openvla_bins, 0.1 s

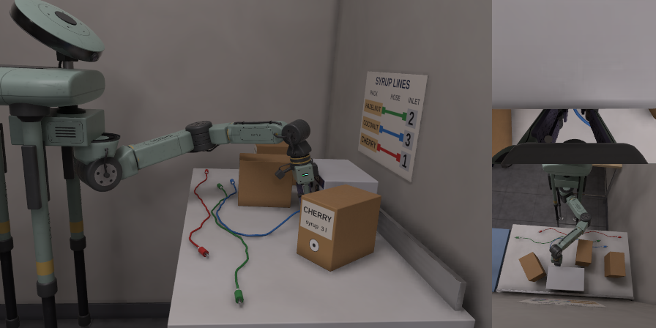R 199 136 1258, 19 95 26, 8 25 -96, 16. Base. Camera 500, 5 -97 -25

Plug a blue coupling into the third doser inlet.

128 128 128 128 128 128 63 128 128 128
